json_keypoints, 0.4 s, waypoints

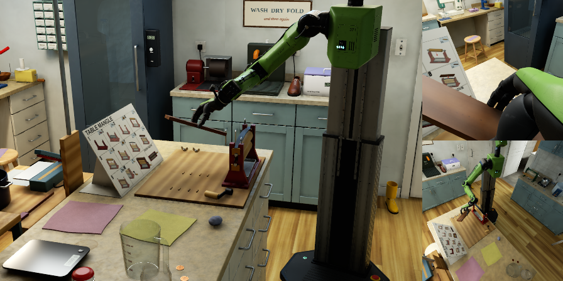R 398 -547 213, 49 -30 -82, -61 -79 -7, 51, tips 15 12 124, 24 78 126, 7 78 125, -10 43 56. Base. Camera 2181 571 889, -81 -48 -34, -50 86 -1
{"arm": {"points": [338.8, -510.8, 311.0, 419.4, -519.5, 215.7, 376.4, -575.1, 210.5], "thumb": [15.0, 12.1, 124.1], "index": [23.6, 77.5, 125.6], "middle": [6.6, 77.7, 125.2], "ring": [-9.9, 42.7, 56.0]}, "base": [0.0, 0.0, 0.000]}

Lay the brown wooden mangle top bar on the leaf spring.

{"arm": {"points": [339.3, -510.1, 311.2, 415.2, -524.7, 215.4, 381.3, -568.4, 211.2], "thumb": [17.1, 35.4, 120.2], "index": [22.6, 66.8, 124.2], "middle": [6.3, 67.9, 122.7], "ring": [-9.9, 43.2, 56.0]}, "base": [0.0, 0.0, 0.051]}
